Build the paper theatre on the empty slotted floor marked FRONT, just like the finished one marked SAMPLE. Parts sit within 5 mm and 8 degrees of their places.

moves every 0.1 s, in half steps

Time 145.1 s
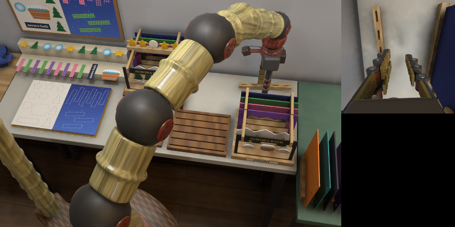C553 R565771483501600501489502401030e507647412

R514502550
R512522540504500500500
R505528523504500500500
R501520506
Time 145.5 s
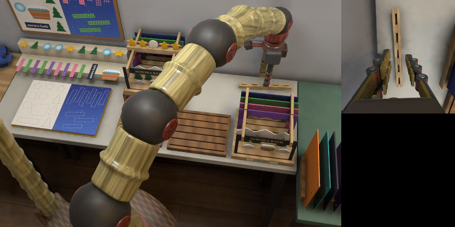C553 R568774493501600505489505401030e509654416

R498506498
R498498496
hold
hold
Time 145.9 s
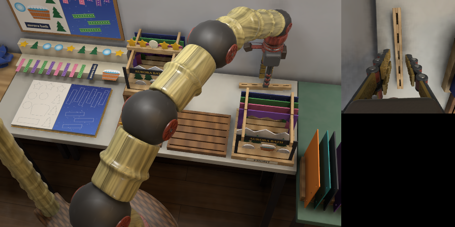C553 R567775493501600506489506401030e509655416

hold
hold
hold
R501494494
hold
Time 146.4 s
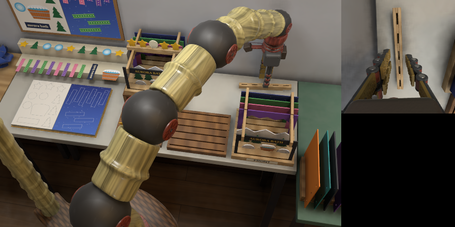C553 R568775493501600506489506401030e509655416

hold
hold
R498508498
R498516498
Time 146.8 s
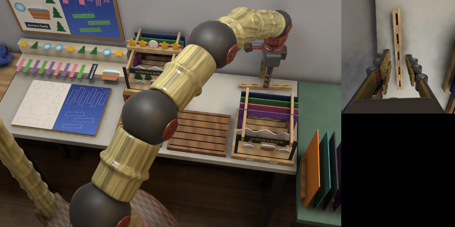C553 R568776493501600506489506401030e509655416

R498524498
R500520498
R500518498
R500514498500500500470
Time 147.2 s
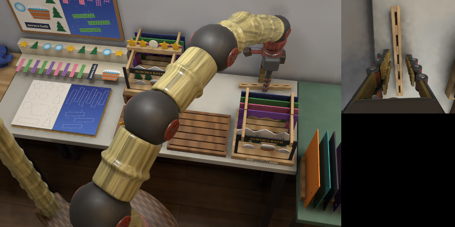C553 R568781493501600506489506401030e510658417

R500508498
hold
hold
hold
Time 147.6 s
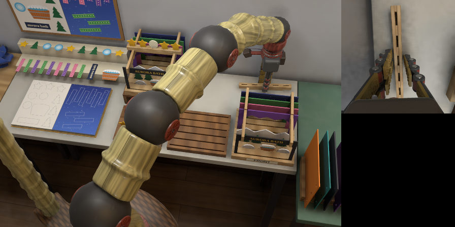C553 R568782493501600506489506401019e510660417

hold
hold
hold
hold
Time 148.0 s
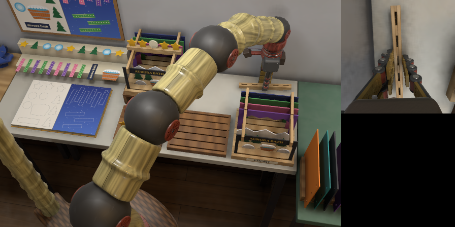C553 R568782493501600506489506401015e510660417

R500478496
R499456494
R498422486
R493404473
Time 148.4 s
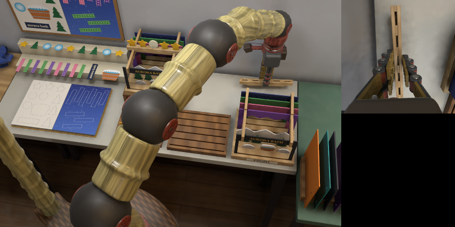C553 R567773492501600506489506401015e509654416

R493394457502500500500
R489398440502502500500
R488408426504502500500
R485418418504504500500
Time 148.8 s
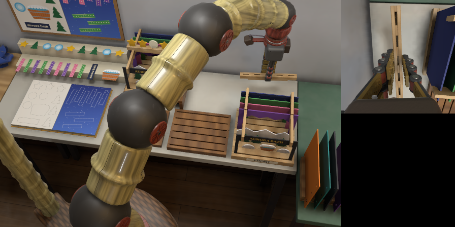C553 R565754480502600509488510401015e504634406

R484426412506504501500
R482432409508506501500
R481436403510506501500
R481442399512506501500
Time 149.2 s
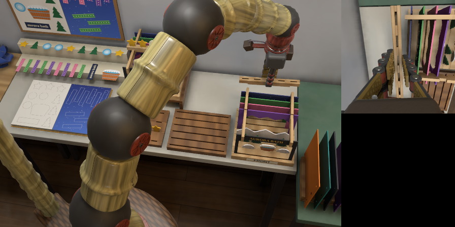C553 R561741462503599516484516403015e498617390

R480450395512506499500
R482460395510506499500
R481482401506504501500
R484504414504504500500
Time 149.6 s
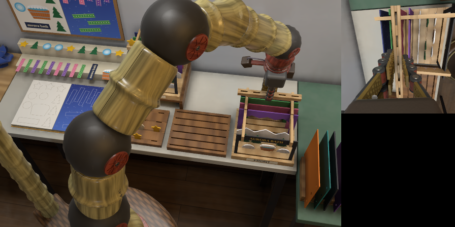C553 R557735443505597523481524405015e490605374

R489530438
R494540463
R496538483
R497526492
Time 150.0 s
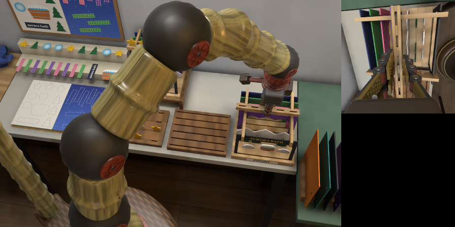C553 R556743436505597523480524405015e491605371

R498510496
hold
hold
hold
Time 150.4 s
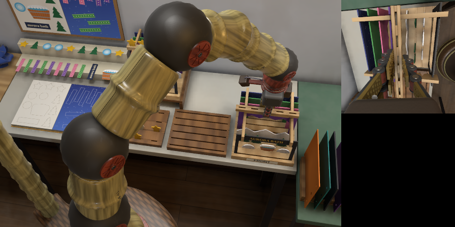C553 R556744436505597523480524405015e491606372

hold
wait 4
R504500502
R507502505
R511504505
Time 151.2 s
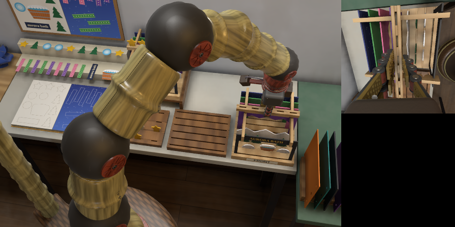C553 R557745437505597523480524405015e492607372

R510506503
R506506503
R502506500
R500508498
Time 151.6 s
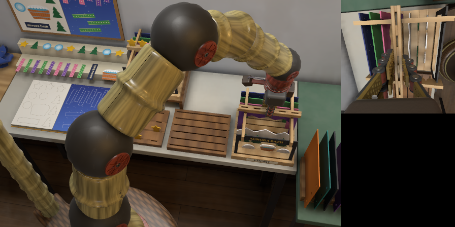C553 R558746438505597523480524405015e494608373

R498510496
R499506494
R499500494498500500500
R498500498487500505500
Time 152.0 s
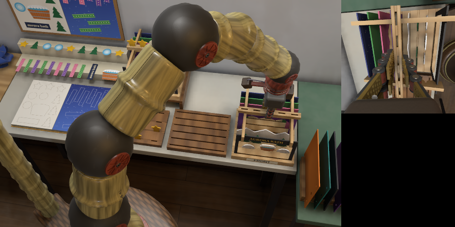C553 R558748437505597523480523405015e494609374

R500500502475502507500
R502502504467502508500
R501504506467500506500
R500506502477500503500
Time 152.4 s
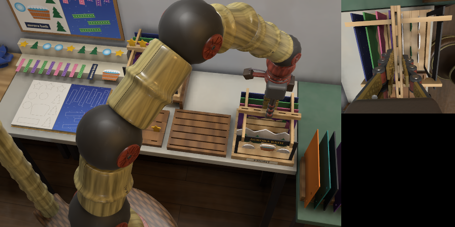C553 R558748438501600504479504402015e497612381

hold
R499506494
hold
R498506498500500500500
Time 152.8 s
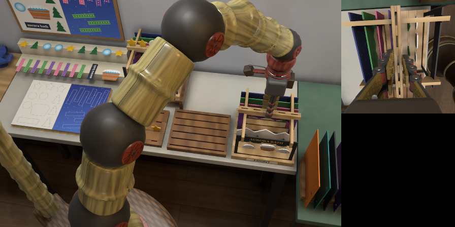C553 R558748438500600500479500402015e498613383

hold
hold
R498506496
R498504496
R498490496
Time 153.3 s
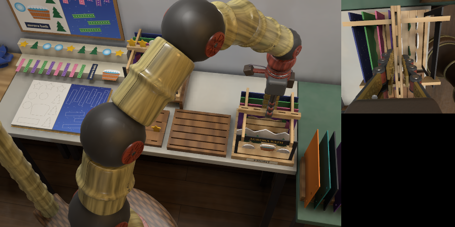C553 R558748439500600500479500402015e498613383

R498476496
R498470496504500498500
R495476493510500497500
R489486489519500496500
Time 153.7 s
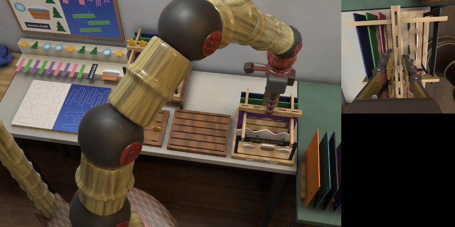C553 R558745438501600502479503402015e496611381

R487488486527500497500
R489490487527500497500
R493492487523500497500
R495496491514500498500
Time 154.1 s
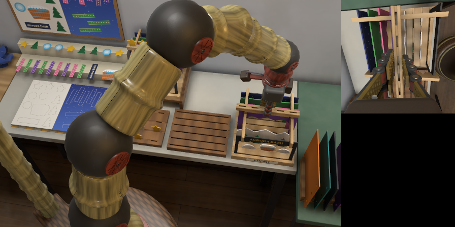C553 R556743436504598519479519404015e492606373

R496496496510500497500
hold
R498496496
hold
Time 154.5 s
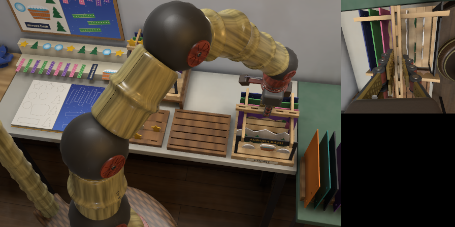C553 R556743436505597523480524405015e491605371

hold
R500496498
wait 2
R504502500
R507506505500498500500
R511508507
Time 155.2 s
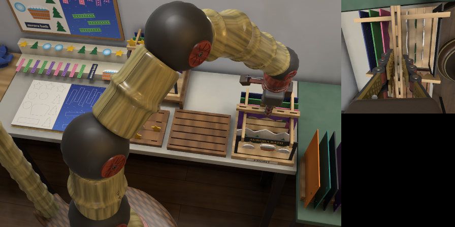C553 R557744436505597523480524405015e492606372

R511508505500498500500
R508508501
R502508498
R498508498
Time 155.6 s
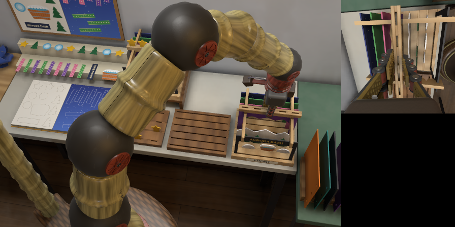C553 R558746437505597523481523405015e494608373

R498510498
R498506496
R499502494498500500500
R498498496488500503500
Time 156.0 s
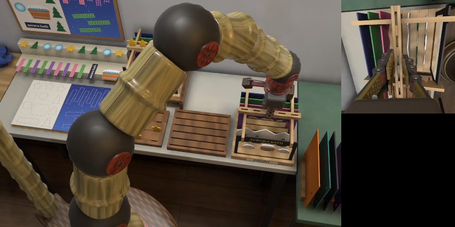C553 R558748437505597523481523405015e494609374

R500498502475500505500
R501500506467500506500
R501502506467500506500
R500502502477500503500
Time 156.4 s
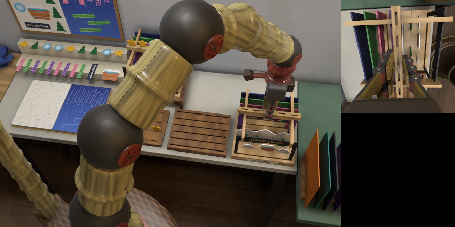C553 R558749438500600504480504402015e497612381

R500500500
hold
hold
hold
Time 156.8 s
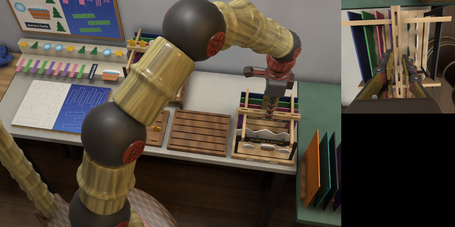C553 R558749438500600500480500402015e498613383

hold
hold
hold
hold
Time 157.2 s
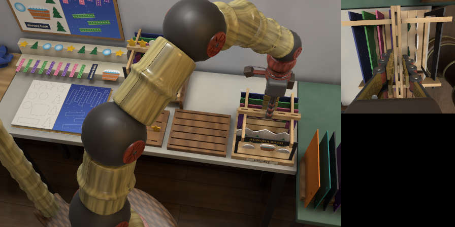C553 R558749438500600500480500402015e498614383

R500498496500500500511
hold
R500498498
hold
hold
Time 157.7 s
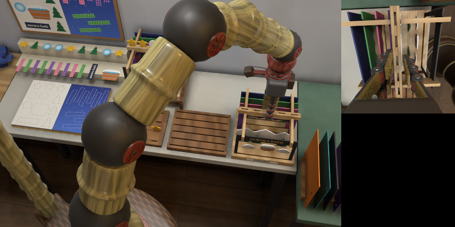C553 R559749438500600500480500402023e498614383

hold
R498488498
R498468498
R490446499
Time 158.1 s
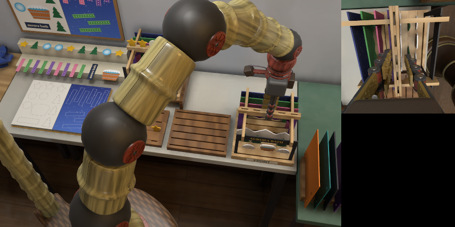C553 R558748438499600500480499402026e497613383

R471432503
R445436508
R418452515
R399472519500500500500
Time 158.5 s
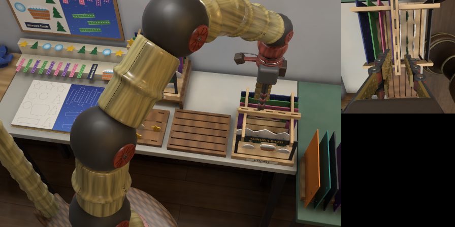C553 R549736440500600500480500402026e488605379

R389488522
R387498521500500500487
R389506520
R389512520
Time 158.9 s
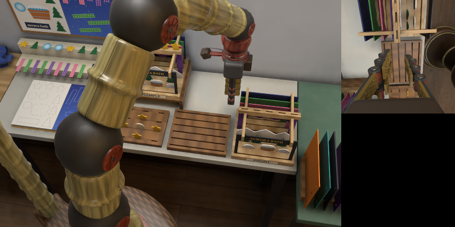C553 R527735445501600500480500402026e477601378

R391516520
R391518520502502502500
R391520520
R389524518
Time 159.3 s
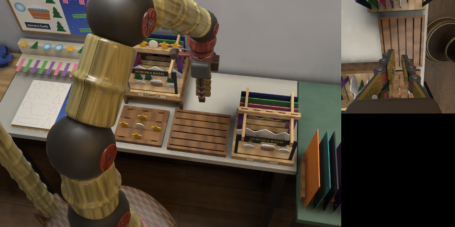C553 R507739450501600500479500402013e468600380

R391524520
R391528520
R393532520
R395538518
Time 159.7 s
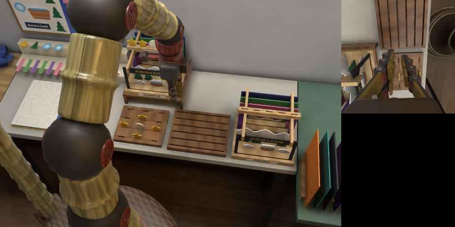C553 R483746455501600500479500402013e460601384

R397542518
R401550519
R407560518502502500500
R424566513
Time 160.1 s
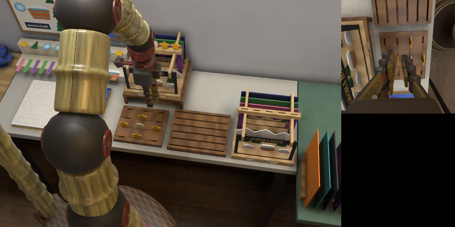C553 R463756459501600500479500402013e453606392

R447562510
R470554503
R488536501
R496520500
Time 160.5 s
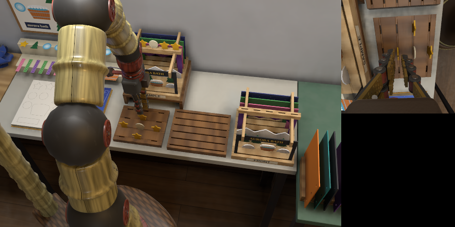C553 R455767461501600500478500402013e450612399

R500506498
hold
hold
hold
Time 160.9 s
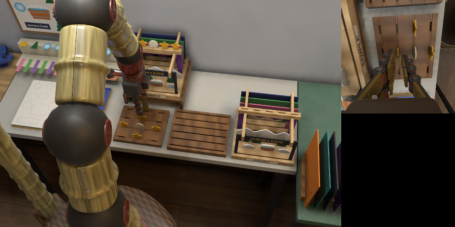C553 R455768461501600500478501402013e450613400

R500506498502498500500
R500518498
R500534498
R500540500
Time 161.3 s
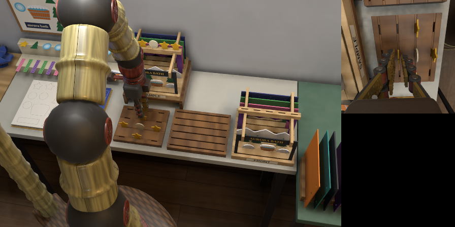C553 R455773461501600501479501402013e450615402

R500534498
R500518498500498500487
R500506496
R500502496
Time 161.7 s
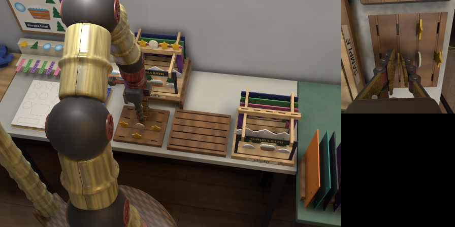C553 R455778461501600501480501402013e450619405

hold
hold
hold
hold
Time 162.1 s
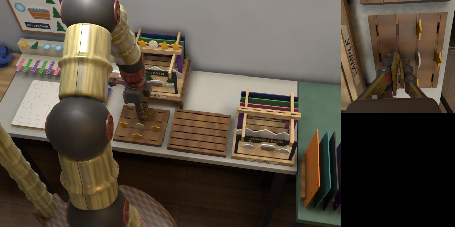C553 R455778461501600501480501402003e451619406

hold
hold
hold
R498484498
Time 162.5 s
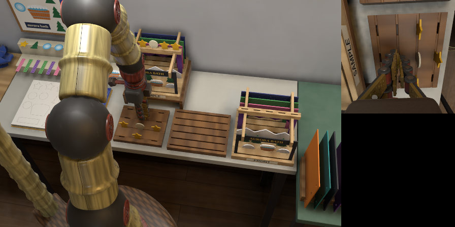C553 R455778461501600501480501402002e451619406

R500470498
R504450496
R513436493
R533420490
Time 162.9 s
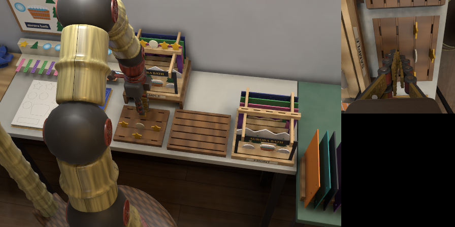C553 R457768461501600501480501402002e451614400

R558412486500502502500
R578414483
R591424478500500504500
R597434477500498504500
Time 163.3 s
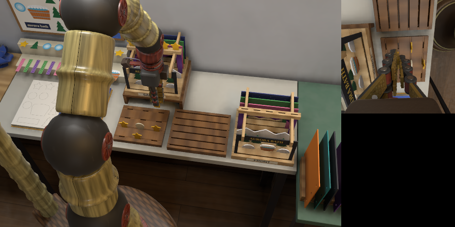C553 R472752457498600502480502402002e457605389

R601440475499500506500
R603446476499500506500
R605450476499500506500
R607452476499500506500
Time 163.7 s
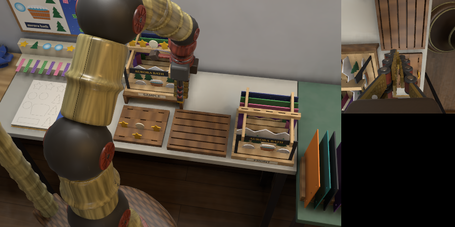C553 R493742453493600503480501402002e465601382

R609454476499500508500
R610458474499500508500
R612460475501500508500
R610464472501500508500
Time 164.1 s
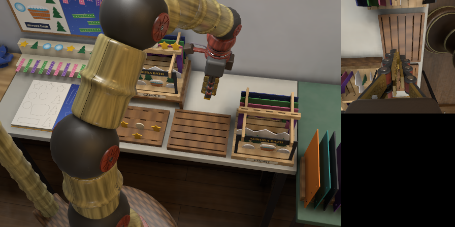C553 R515734448487599503480500402002e475600378

R610466472501500508500
R612472475499498506500
R614478475500498504500
R612492475500500504500
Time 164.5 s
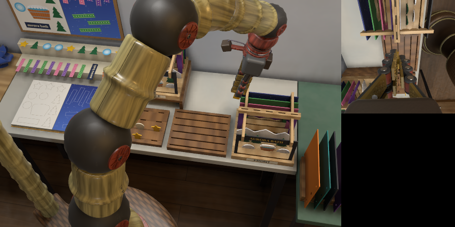C553 R535729444482598503481500402002e486603378

R605506476
R583526479
R554540486
R525540491
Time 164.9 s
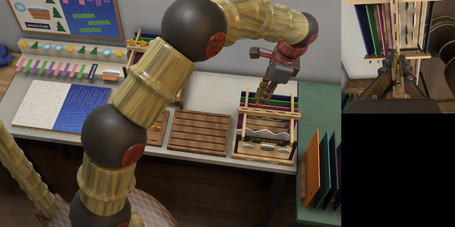C553 R553735440480598503480499402002e497610380

R506526497
R498510498
R498502498
R500498498502500500500
